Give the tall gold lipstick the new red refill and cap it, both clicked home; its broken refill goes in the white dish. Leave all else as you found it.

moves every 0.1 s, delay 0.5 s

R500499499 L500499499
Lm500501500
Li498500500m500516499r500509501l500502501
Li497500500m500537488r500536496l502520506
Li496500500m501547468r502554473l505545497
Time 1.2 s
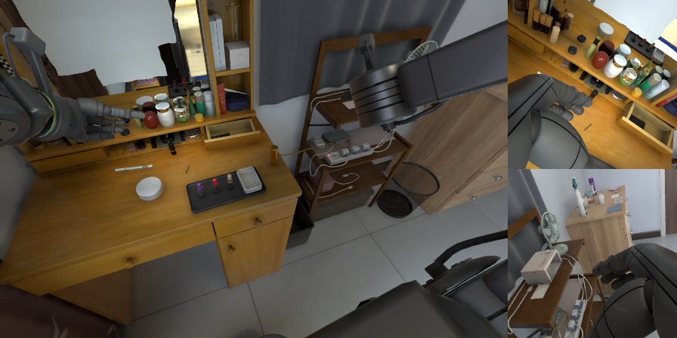C548 R558564359487558581599500516081t513490603i518589604m503590605r489590602l476588586e589499283 L441563337568549554573457447081t513510603i518411604m503411605r489410602l476412586e379551247

Li497500500m502536463r502545457l506552473
Lm502517472r502521461l504534460
Li499500500m501504488
Lm500501494l500500487
Lm500500496r500500498l501500498
Rm500499500 Lr500500498l500500498
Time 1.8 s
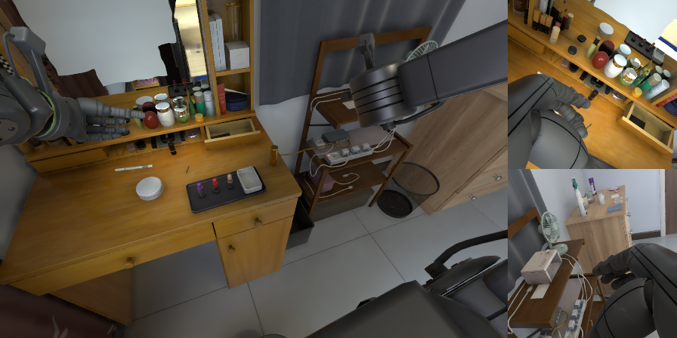C548 R558564359487558581599500516081t513490603i518589604m503590605r489590602l476588586e589499283 L441563337568549554573457447063t513510603i514411604m504459578r491463579l480456583e379551247

Ri498500500m500484499r500491501l500498501
Ri496500500m500463488r500464495l502480506 Lr500500498l500499498
Ri496500500m501453468r502446473l505455497
Ri497500500m502464463r502456456l506448473
Rm502483472l504466460
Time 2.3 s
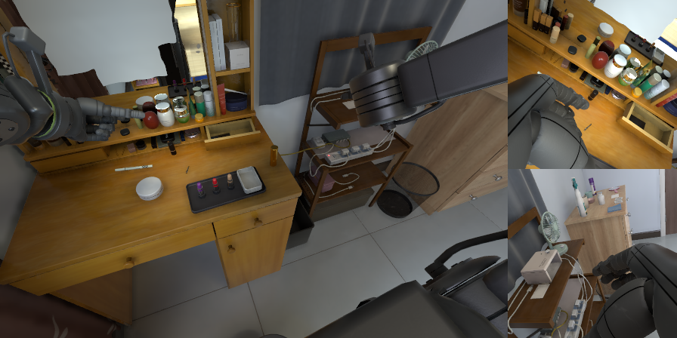C548 R558564359487558581599500516081t513490603i518589604m503589605r489590602l476588586e589499283 L441563337568549554573457447061t513511603i513411604m505463563r491467557l482468551e379551247

hold
Rm500498494l500500487
Rm500500496r500500498l501500498
Rr500500498l500500498 B500499495
B500497483
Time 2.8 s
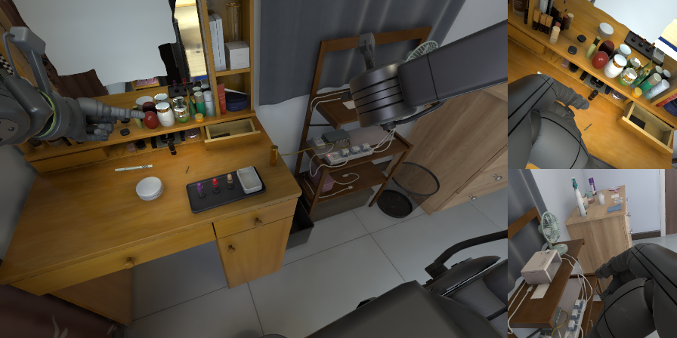C548 R558564359487558581599500516061t513490603i513589604m505537567r491533561l482531559e589499283 L441563337568549554573457447061t513511603i513411604m505463562r491467556l482467550e379551247

Rr500500498 B501494466
B501491451
B501489440
Rr500501499 B501488433
B501488431
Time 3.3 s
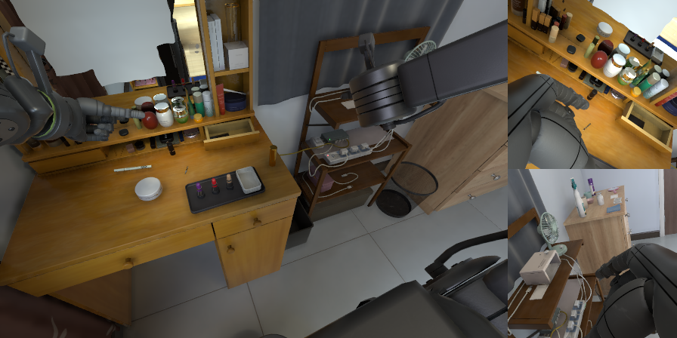C548 R558564359487557581599500516061t513489603i513589604m505537562r491533558l482532551e588499285 L441563337569549554573457447061t513511603i513411604m505463562r491467556l482467550e379551246

B500488434
B500489441
B501492452
B501495466
B500497483
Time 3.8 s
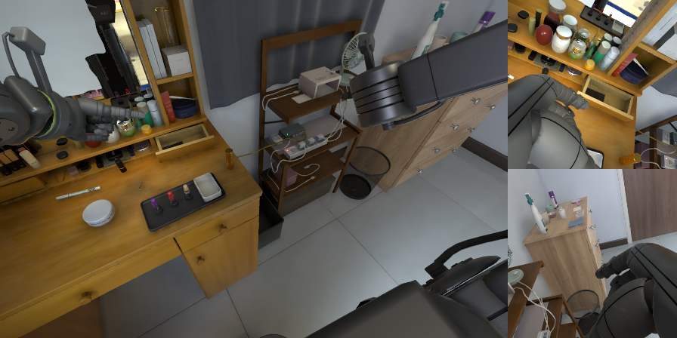C548 R558565359487558581599500516061t513489603i513589604m505537562r491534556l482532550e586499285 L441563337568549554573457447061t513511603i513411604m505463562r491467556l482467550e378550244

hold
hold
hold
hold
hold
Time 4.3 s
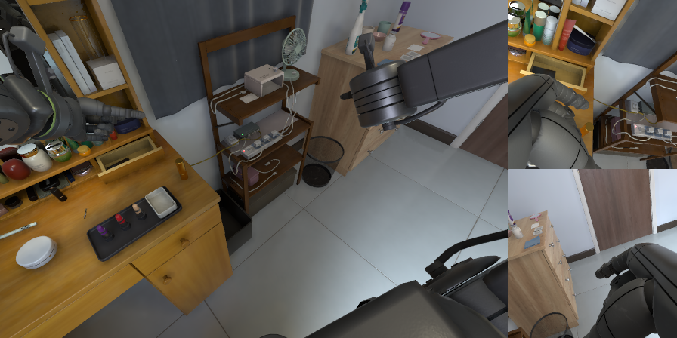C548 R558565359487558581599500516061t513489603i513589604m505537562r491534556l482532550e588499283 L441563337568550554573457447061t513511603i513411604m505463562r491467556l482467550e379550247

hold
R503500500499500500500
R507502502497500501500e509507499
R514505505494501503500e518515498
R520510509490500505500e527523497
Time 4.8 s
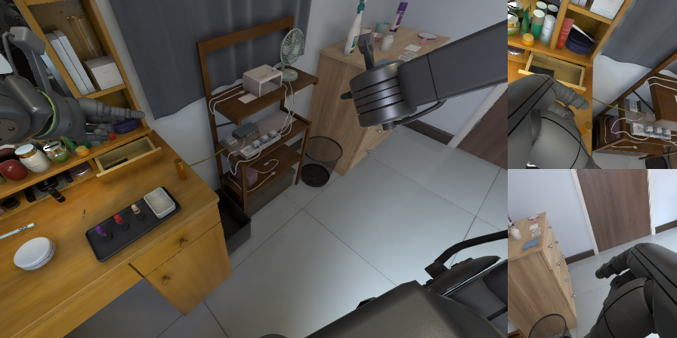C548 R558564359487558581599500516061t513489603i513589604m505537562r491534556l482532550e589499283 L441563337568549554573457447061t513511603i513411604m505463562r491467556l482467550e379551247

R525516512487499507500e534532496
R525524514484496509500e539543497
R522532516482491512500e540554499
R515541518481486514500e538564503
R504549520482479516500e532575509
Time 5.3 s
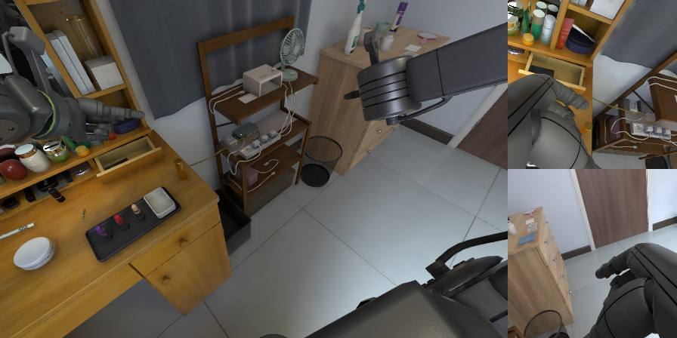C548 R563567362484564575599505516061t513489603i513589604m505537562r491534556l482532550e594503282 L441563337568549554573457447061t513511603i513411604m505463562r491467556l482467550e379551247

R487556523484473518500e523583516
R467558525488466518500e510587525
R446557526493460518500e496588532
R426552526499455517500e481583539
R408544524505453516500e466576544
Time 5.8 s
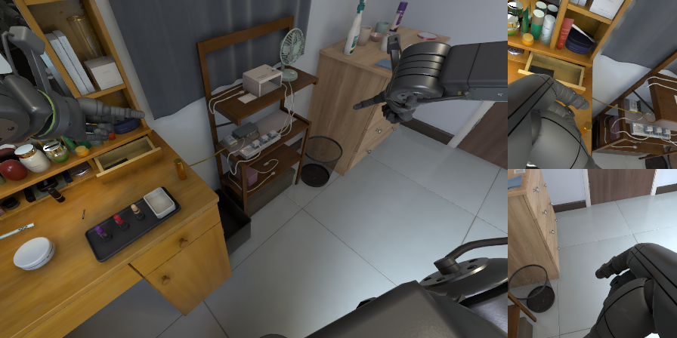C548 R569585369457576549590532530061t513489603i513589604m505537562r491534556l482532550e611528282 L441563337568549554573457447061t513511603i513411604m505463562r491467556l482467550e379551247

R392532522512452514500e452564549
R383521516517454512500e441552550
R380509510521456510500e435538548
R382499503524459508500e432526543
R389492498525463506500e432515538
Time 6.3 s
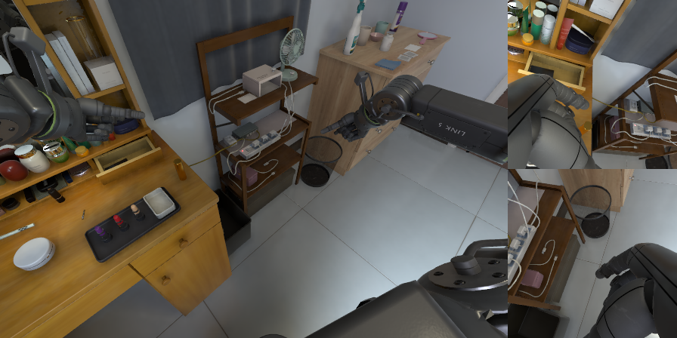C548 R538608380421562502543553573061t513489603i513589604m505537562r491534556l482532550e608565296 L441563337568549554573457447061t513511603i513411604m505463562r491467556l482467550e379551247

R400487493525468504500e435506532
R414485491524474503500e442499525
R430485490521479502500e451496518
R447487490517485501500e462495513
R465490492512490501500e474496508
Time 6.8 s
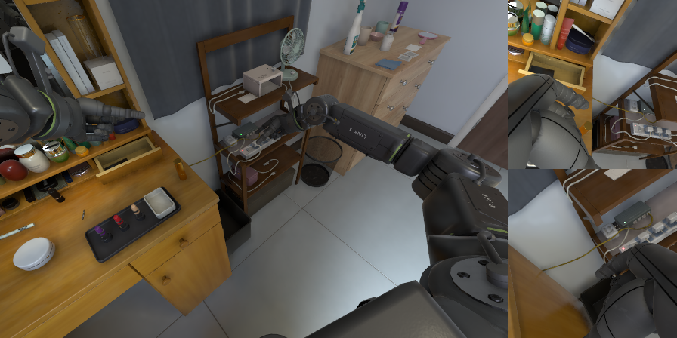C548 R491611382423556470485531594061t513489603i513589604m505537562r491534556l482532550e580582317 L441563337568549554573457447061t513511603i513411604m505463562r491467556l482467550e379550247

R481493495
R493497498503498500500
hold
hold
hold
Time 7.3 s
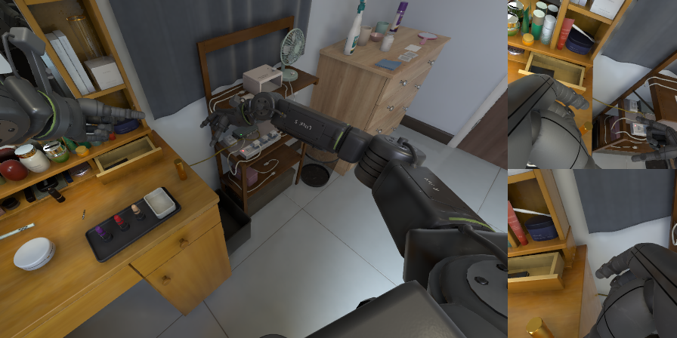C548 R462606378432564464455502589061t513489603i513589604m505537562r491534556l482532550e560581325 L441563337568549554573457447061t513511603i513411604m505463562r491467556l482467550e379550247

hold
R501499498
R501498498
R501498498
hold
R501499498
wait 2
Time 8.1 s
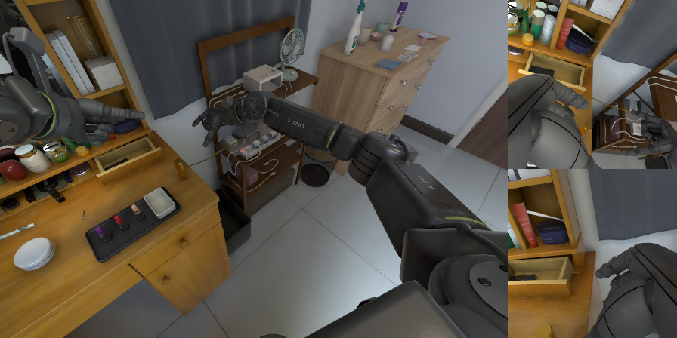C548 R460605378432565464453500588061t513489603i513589604m505537562r491534556l482532550e559580325 L441563337568549554573457447061t513511603i513411604m505463562r491467556l482467550e379550247

R500503499t500503501i500498501 L497501504502503502500t500497501i500502501
R498507498t500508501i500492501 L493505509505506503500t500492501i500508501
R497511497t500511501i500489501 L488513517509509505500t500489501i500511501
R496513497t500512500i500488500 L485523522511512507500t500488500i500511500
R496516496t500511500i500492499 L483535525513514509500t500489500i500512500
R495519496t500512500i500492499 L483546526513515509500t500488500i500513500
R495522496500500501500t500507500i500493500 L484555525513514508500t500492500i500507500e502528500
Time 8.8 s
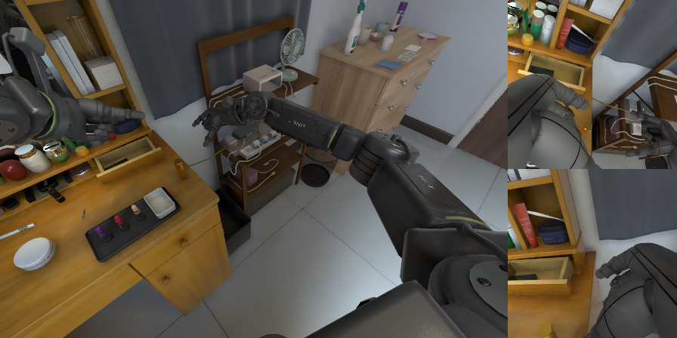C548 R460606378432565464453500588059t513491604i513588604m505537562r491534556l482532550e559581325 L441563338569549553572458445059t513509604i513412604m505463562r491467556l482467550e379551247

R494523496t500506500 L485559523512513507500t501475496i501523496m500500498r500500498l500500498
R495521496i500495500 L486561521511511507500t500498500i500503500m499500500r500499500l500501500
R495518496t500503500i500496500 L488562519510510506500t500501500i500501500m500500501l500500501
R496516496t500499500i499500500 L489559516508508506500t499507501i499492501m500500501r500500501l500500501e511519514
R497514497t501512498i501488498m500500499r500500499l500501499 L492554513507507505500i499496501e511509517
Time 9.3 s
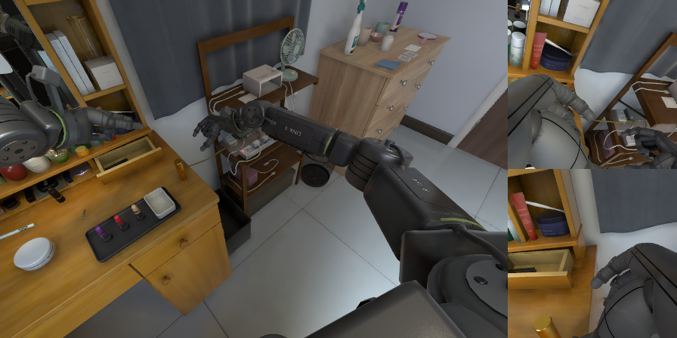C548 R458614376432564464453500588031t513510605i513570605m505537562r491534556l482532550e557585324 L433580350574549546561479424029t513490605i513433605m505463562r491467556l482467550e379562245

R498511497t500501500i500499500m499500500 L494542510505505504500e510500517
R498508497t500510499i501490499m500500499 L495529507504504503500e509494517
Rt499496501i499505501m500500501l501500500 L497515503e506494512
Le503496506
hold
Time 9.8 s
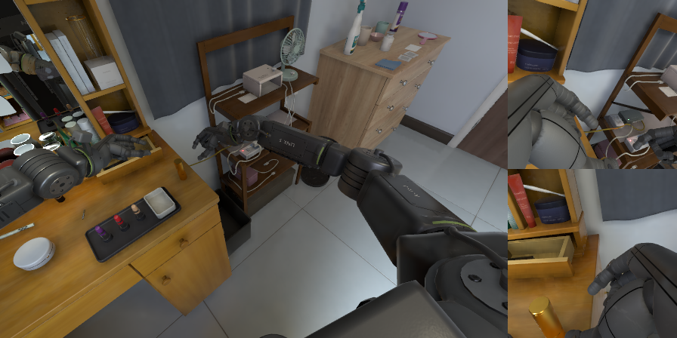C548 R456622375432564464453500588026t513513605i513565605m505537562r491534556l482532550e554589323 L428604357576550542551495414023t513485604i513437605m505463562r492466556l482467550e383571249

L501499499
hold
hold
R494506498 L507507503
R487513496 L514514508
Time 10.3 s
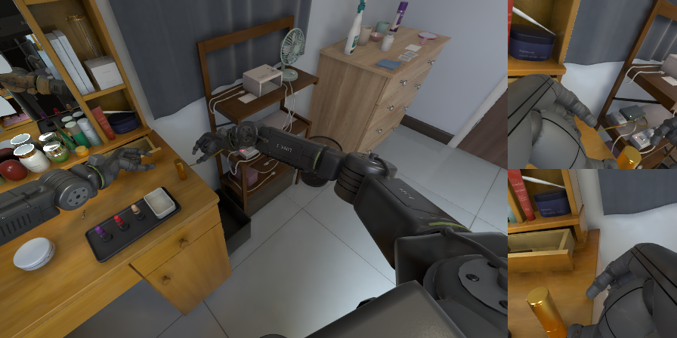C548 R455625375432564464453500588023t512515605i513564605m505537563r491534555l482533550e553590322 L426615360577550540547500411023t512485604i512435606m505463562r492466556l482467550e384569253

R480521493500499499500 L520522512
R477524492 L523524515
R477523490 L524523514
R479520489 L524519513
R483517489 L523515510
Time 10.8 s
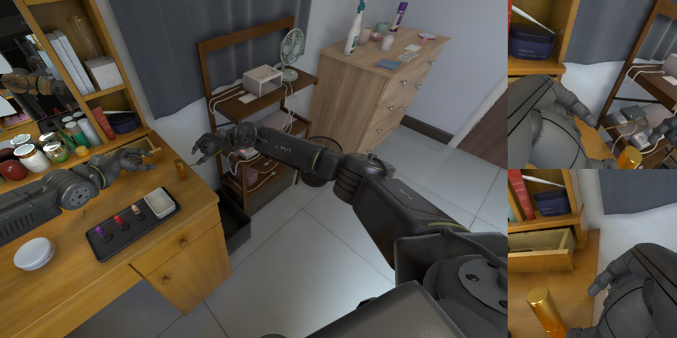C548 R452628374432564464453500588023t512515605i513564605m505537563r491534555l482533550e551591322 L429618362577550540546500411023t512485604i512435606m505463562r492466556l482467550e386572255

R486514491 L520512508
R491508494 L513507505
R496503496
hold
hold
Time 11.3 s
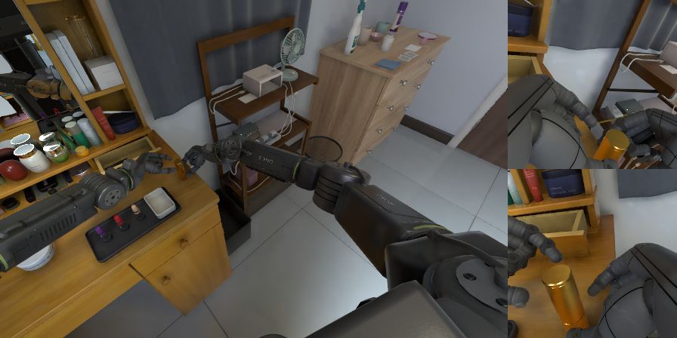C548 R443637371433564463452500588023t512515605i513564605m505537563r491534555l482533550e541595320 L438627368577550540546500411023t512485604i512435606m505463562r492466556l482467550e395583261

hold
R500499499
hold
L502499498
L502498497
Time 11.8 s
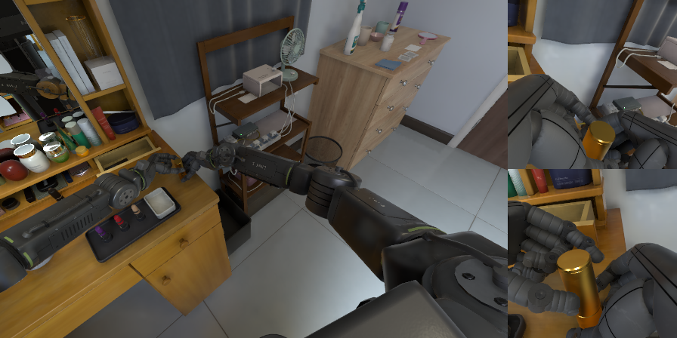C548 R441640369433564464453500588023t512515605i513564605m505537563r491534555l482533550e539596319 L441629370577550540547500412023t512485604i512435606m505463562r492466556l482467550e398585263

hold
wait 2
R501499499
hold
Rt500507500i500495500 L502500498t500495500i500506499
R499501497500501500500 L503502499
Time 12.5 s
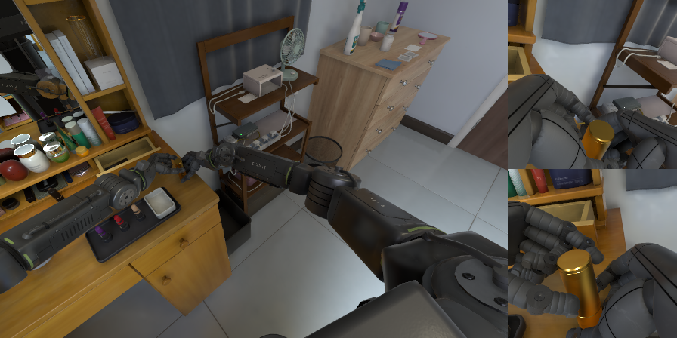C548 R440640369433564464453500588023t512515605i513564605m505537563r491534555l482533550e538596319 L441628369577550540547500412023t512485604i512435606m505463562r492466556l482467550e398586262

Rt500507500i500494500 L504503500t500495500i500506500
R498501496t500506500i500494500 Lt500496500i500504500
Rt500505500i500494500 L504500499t500497500i500504500
R499499497t500505500i500494500 L504499499t500497500i500505500
R499499498t500505500i500494500 L504499500t500496500i500505500
R498498498t500502500 L504499500t500496500i500505500
R498498497t502518494i503483494m500500499 L504499500t500496500i501505500
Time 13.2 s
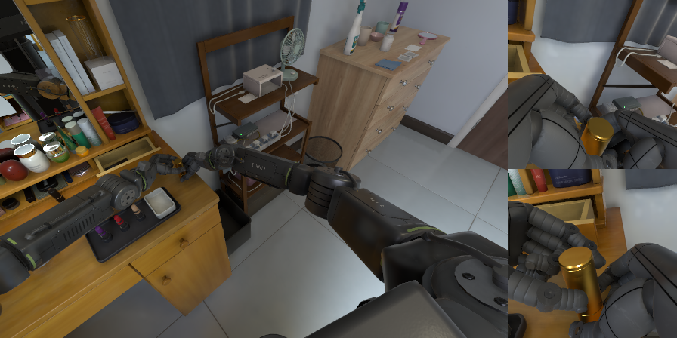C548 R440640369432564464453500588013t512522605i513558606m505537563r491534555l482533550e538596319 L442629370577550540547500412015t513480604i512442605m505464562r492466556l482467550e399587263

R498499497t504535481i507467481m500500497r500500498l500500498 L504499500t500496500i500500499
Rt508546467i511458467 Lt500496500i500499500
Rt506544468i509461468m500500498r500500497 Lt500495498i501507498
R499498498501500500500t505542469i508466472m500500499l501500498 Lt503476489i505525489m500500499r500500498l501500498
Rt502538472i507470476m501499500r500500498 Lt506462477i509538475m500500498
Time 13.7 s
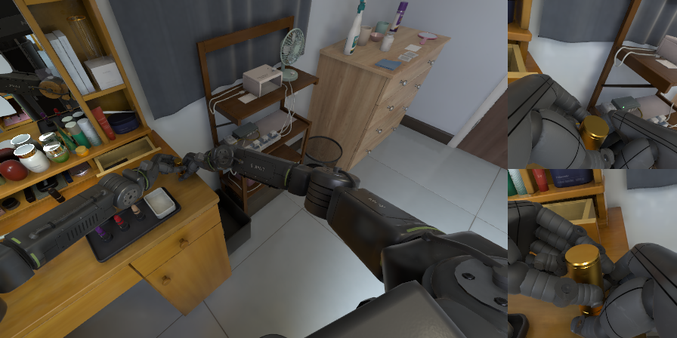C548 R439640368432564464453500588006t513526605i513552606m505537562r491534555l482533550e538596319 L443629370577550540547500412007t513475604i513447606m505464561r492466556l482467550e400587263

Ri507471477r500500498l501500498 Lt506457470i510539469m500500498r500500497
R500499499 Lt505459471i509536471m500500498l501500498
Rt502539472i507472478m500499501r500500498l500500498 L501498498501499500500i508533474m500500499r500500498
L501497498r500500498l500500498
L501495498t503462473r500500498l500500498
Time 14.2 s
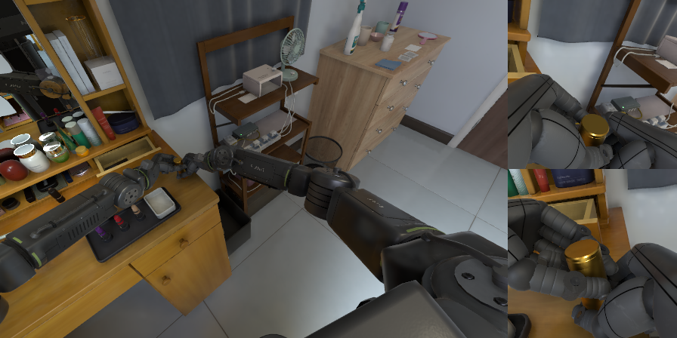C548 R439640368432564464453500588000t518533602i515541601m505539552r492534552l483533547e538597318 L444629371577550540547500412000t515470603i514454603m505462558r492466554l482467549e400587263

Rr500501498l500501499 L501492498
L501490498m500502500r500500498l500500498
L501487498
L501485499e495490502
R500501499 L500486498499500500500m500502500r500499498l500499499e495489502
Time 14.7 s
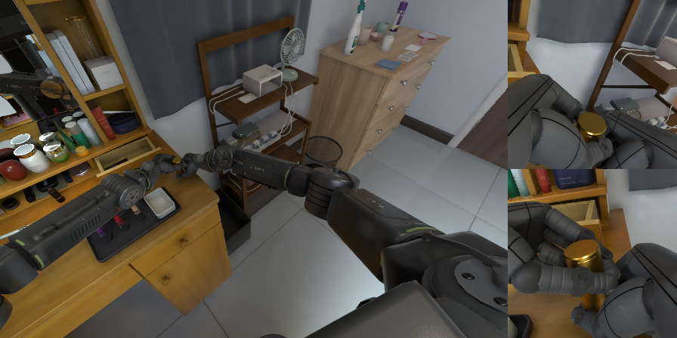C548 R439640368432564465453499588000t517532602i515540601m505539552r492534549l482533544e538596318 L444629371577549541547501412000t516468602i515457602m505459555r492467551l482467546e400589263

R500501499 L500484498t501466478i506528479m500502500
R500502499 L501481498
L501479498r500499499l500499499
Rt500538474i506473480r500501499l500501499 L501480498t499470483i505523485m501502500
R501499498t498532481i505479487m500499501 L501484499t498473485i504520488
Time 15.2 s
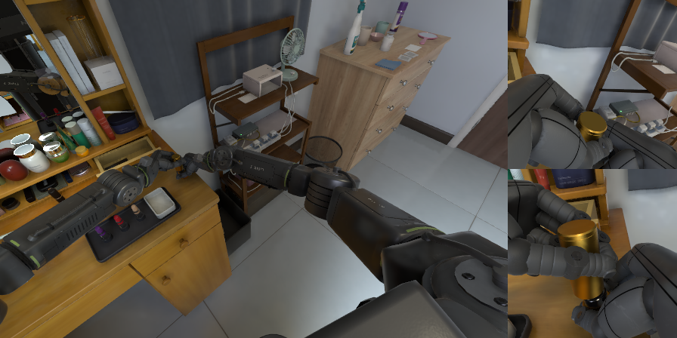C548 R439640368432564465453499588000t517532602i515541601m505539551r492535548l482534544e538596318 L444624371577549541547500412000t517468602i515458602m505460553r492466549l482467544e399587262

Rt497530484i504482489 L501490499r500499499
Ri504481489r499501499 Lt498471484m500502500
Rt498531482
hold
hold
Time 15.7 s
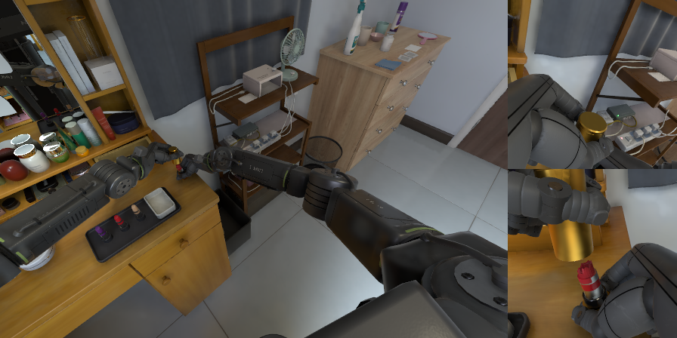C548 R439641368432564465453500588000t517532602i515541602m505539552r492535547l482535543e537597318 L444616371577549541547500412000t517469602i515459602m505460552r492465548l482465543e397584262

hold
hold
hold
L501500499
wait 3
L492503500501499500500
L482508502503497499500
L469515505504495498500
L462520507505494497500
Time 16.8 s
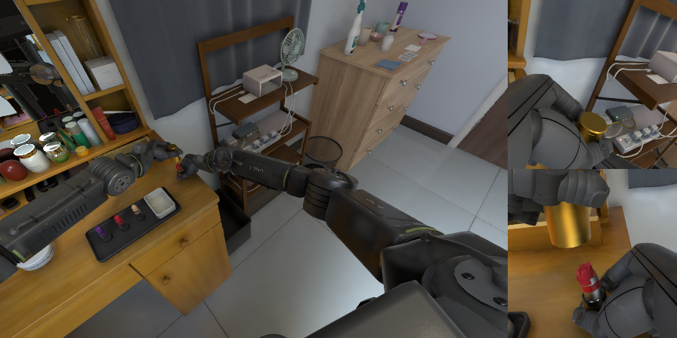C548 R439641368432564465453500588000t516532602i515542602m505539552r491536547l482535543e537597318 L444616371577549541547500412000t517469602i515459602m505460552r492464547l482465543e396584262

L460523507505494497500t497471484r499499500
Rt497532482i504480488 L464524506505494498500t498469482i505522486
Rt498533480i505478486 L475526504t499465478i505526482
Rt499537476i505475483 L487528501t501462474i506528478
Rt501540471i506472478 L496527500t501462473i507529476
Ri507471477 L500524499500499500500i506528477
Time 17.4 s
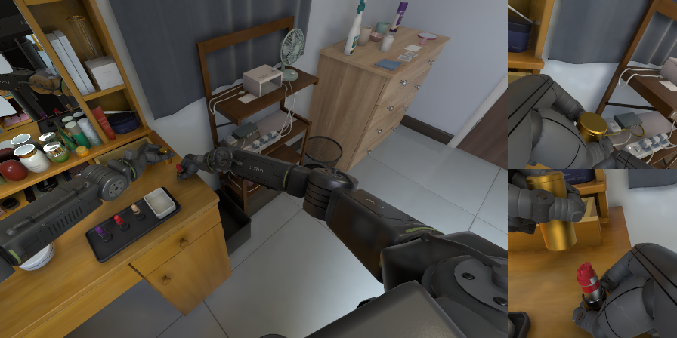C548 R439641368432565465453500588000t516532602i515542602m505539552r491536547l482535543e537597318 L433622373576545547552503414000t517469602i515459602m505460552r492464547l482465543e396580264

Rt502540471 L501517499i506528478
Ri506472479 L501510499t500466479i505523485l500499500
L501504499t498471485i503517490r500500499
hold
Lt498470483i503518489
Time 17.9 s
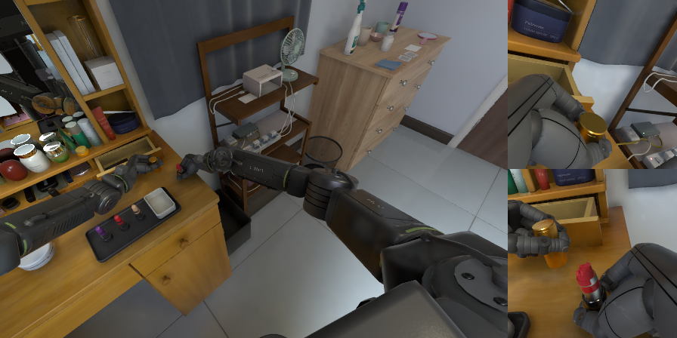C548 R439641368432565465453500588000t515532602i515541601m505539552r491536547l482535543e537597318 L424635375574542552555505417000t516469602i515460601m505461552r491464547l482465543e402581269

Lt499467481i504520487
Lt501464477i505524483
Lt500470483i503520487m500501500
L501499498t499489496i501507497m500500501
Lt500501500i500499500
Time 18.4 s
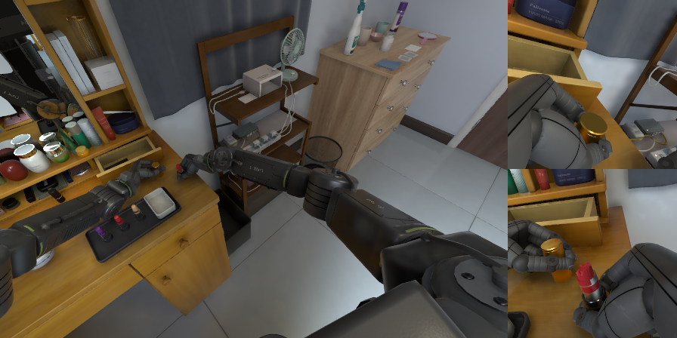C548 R439641368432564465453500588000t515532602i515541602m505539552r491536547l482535543e537597318 L424638375574542552556505417000t515469602i515459602m505461552r491464546l481464543e404583270

L501498498t500501500i500499500
Lt499501500i500499500
Lt499501500i500499500
Lt498505500i499492501m500501502r500500501l500501502
Rt502540470 Lt498514501i499481502m500501504r500502505l500501503
Lt497515501i498480502m500502506r500501504l501502505
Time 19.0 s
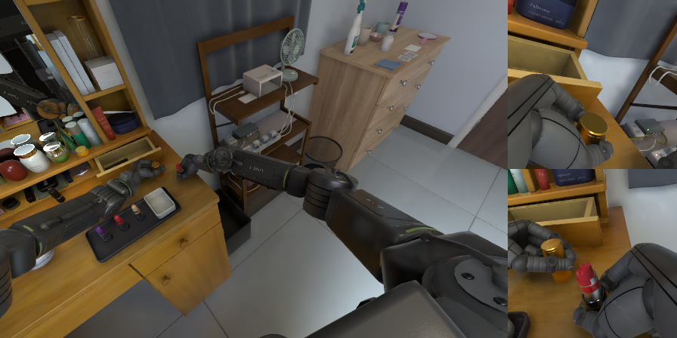C548 R439641368432564465453500588000t515532602i515541602m505539552r491536547l482535543e537597318 L424638375574542552556505417001t516472603i515457602m505460552r491464546l481464543e404583269

Lt498509501i498488501m500502507r500502506l501501502
L500499498500500501500t499502501i499496501l501502503
L494496494500502503500m500501503r500501504l501501503
L487492489499504505500m500500502r500500502
L481487485499506508500
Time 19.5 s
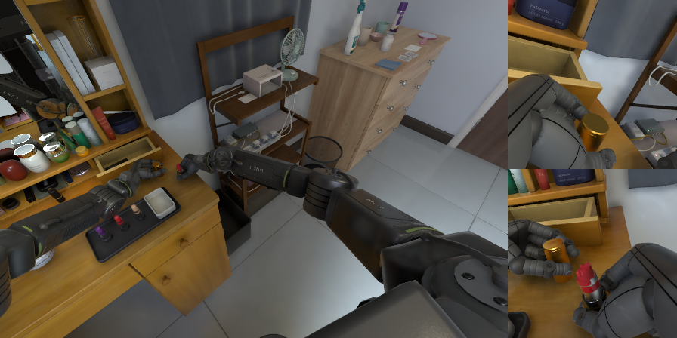C548 R439641368432564465453500588000t516532602i515541602m505539552r491536547l482535543e537597318 L424638375574542552556505417023t513485604i513438605m505462557r491465551l482466546e404583269

L479483484498507509500r500500501
L482476486498507510500
L487471489498508510500
L492471493498507509500
L496475495498506507500
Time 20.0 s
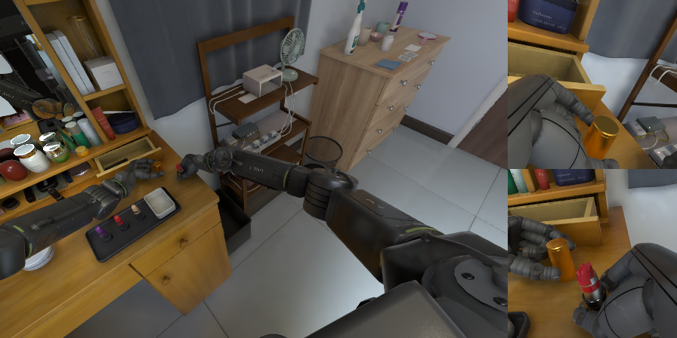C548 R439641368432564465453500588000t516532602i515541602m505539552r491536547l482535543e537597318 L419635372573548548551508414023t513485605i513436605m505463562r491466555l482467549e400579268

L499484497499503505500
hold
hold
Rt501541469i505473479
hold
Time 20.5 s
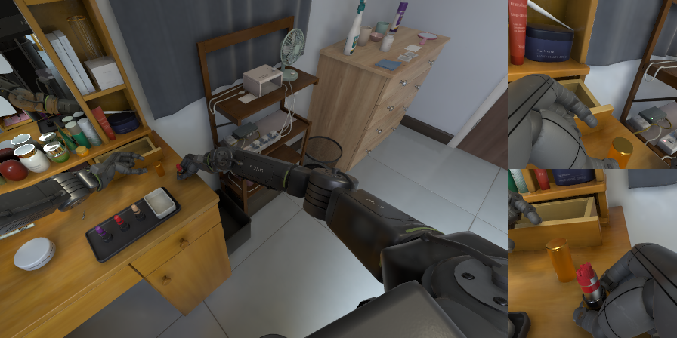C548 R439641368432564465453500588000t516532602i515541602m505539552r491536547l482535543e537597318 L414625368571558540542511410023t513485605i513436605m505463562r491466556l482467550e393564266

Li500499500
Lt500503500i500496500m500500503
Ri505473480 Lt500510501i502488501m499496519
Lt500519500i504481500m499478536
Lt500522499i505481499m500457538
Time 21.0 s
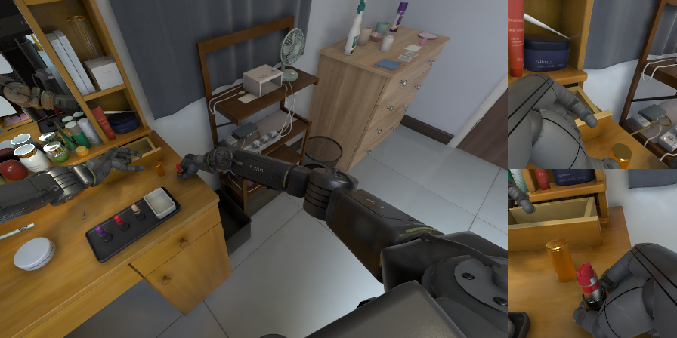C548 R439641368432565465453500588000t515532602i515541601m505539552r491536547l482535543e537597318 L414623368570560539540512409023t513485605i513436605m505463562r491466556l482467550e393562266

L501499499t500516498i506486498m501453524
Lm501468507
Lt500503499m501484500
Li500499500
Rt501540469i505474480
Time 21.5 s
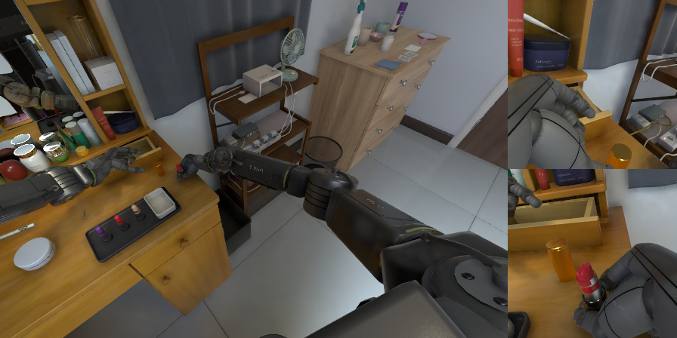C548 R439641368432565465453500588000t515532602i515541601m505539552r491536547l482535543e537597318 L414623368570560539540512409058t513502605i516418606m504445598r491466556l482467550e393562266

Rt502540469i505474481 L502499499500501500500t500493501i500503501m500503500
L505498499499503503500t500488501i500508501m500509500
L510497500499505507500t500485501i500512501m500511500
L516496500498508511500t500487500m500511500e508488508
L519495500497510514500t500488500m500512500e510486511
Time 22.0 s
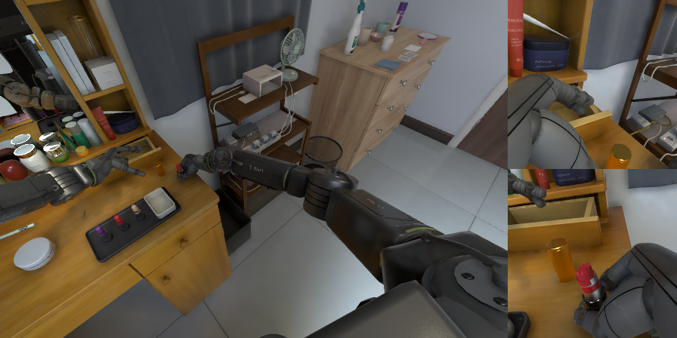C548 R439641368432565465453500588000t515532602i515541601m505539552r491536547l482535543e537597318 L414623368570560539540512409081t513510603i520412605m506411605r491466556l482467550e393562266

L521494500497512516500t500486500i500505499m500512500
L523494501497512517500t500492500i500508499m500512500
L523494501497512517500t500495500i500509500m500512500e521478518
L524494500496513517500t500497500i500511500m500505500e523478517
Rt502541468 L524494500496513518500t500497500i500507500m500505500e524479516
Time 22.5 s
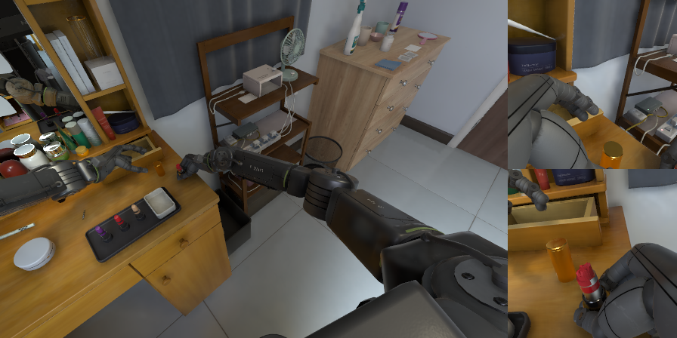C548 R439641368432565465453500588000t515532602i515541601m505539552r491536547l482535543e537597318 L419622368565570530529514405052t513491604i520425606m505427606r491466556l482467550e395558268

L523495500496513518500t500497500i500506500
L522496500497512517500t500499500i500502500
L521497500497512516500t500494499i500504499m500504499r500500498l500500499
L519500500497510514500t500499500i500502500m500501500r501500500l500500501
L516504500498508511500m500499500r501500500
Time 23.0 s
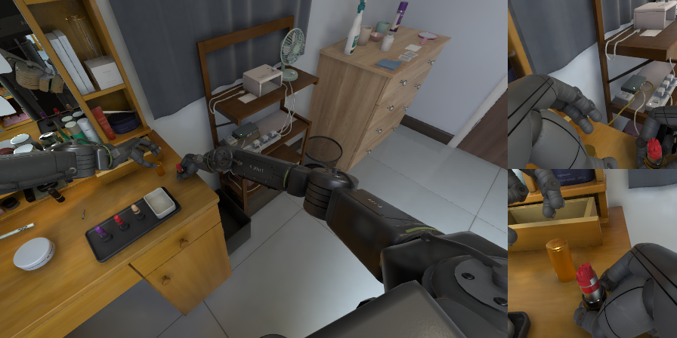C548 R439641368432564464453500588000t515532602i515541601m505539552r491536547l482535543e537597318 L429621368548586515506514401031t513482605i520438606m505440606r491466556l482467550e403548275

L513512500m500498500r500500501l500500501e509511506
L512519500500502503500e506519507
L510522500e504522505
L508521500
L505514499
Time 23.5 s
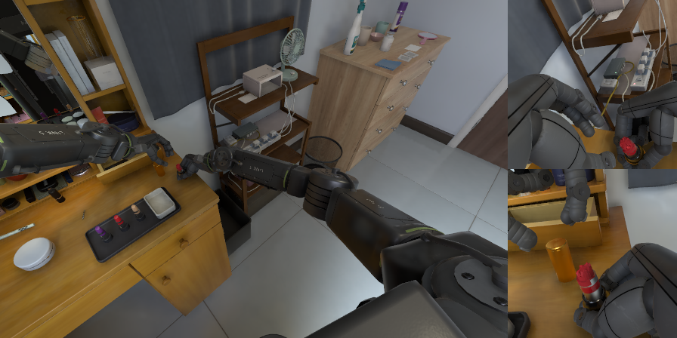C548 R439641368432564464453500588000t515532602i515541601m505539552r491536547l482535543e537597318 L436621368531595505488509401025t513479604i520441605m505443605r492466555l482467550e413542280

hold
L501501499500500500500
hold
hold
L501499498502500503500t500497500i500504500m500503500
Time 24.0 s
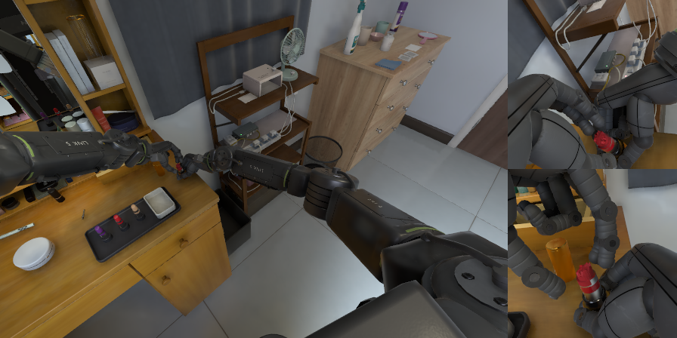C548 R439641368432564465453500588000t515532602i515541601m505539552r491536547l482535543e537597318 L440629369528596504486508401026t513480605i520442606m505441605r492466556l482467550e415549282

L502499498503499505500t500494500i500506500m500505500
Li500506500
Lt500495500i500506500m500505500
Lt500495500i500506500m500505500
Lt500496500i500506500m500505500
Lt500495500i500502499m500501500
